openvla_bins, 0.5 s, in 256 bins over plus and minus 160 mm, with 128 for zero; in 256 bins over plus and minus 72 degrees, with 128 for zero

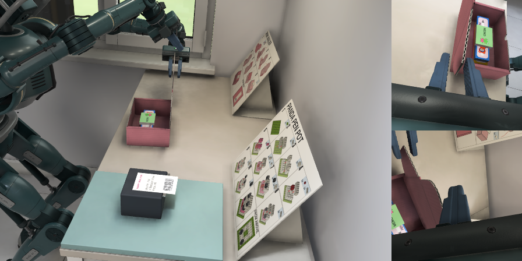R -58 -301 1374, 54 60 59, 83 -48 -27, 0. L -85 -225 1522, -4 92 -40, -100 -7 -5, 23. Base. Camera 1534, 8 -86 -51

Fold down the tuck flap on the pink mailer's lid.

85 150 146 128 129 127 0 128 130 127 127 128 128 16 128 128 128
